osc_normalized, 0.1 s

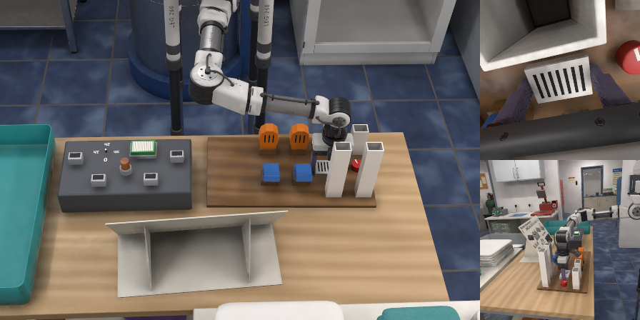R 678 295 29, 0 -1 -100, 5 100 -1, 75. Base. Camera 1937 -79 1541, -65 6 -76, 6 100 3

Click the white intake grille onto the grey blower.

[0.000, 0.000, 0.000, 0.000, 0.000, 0.000, -0.15, 0.000, 0.000, 0.000]
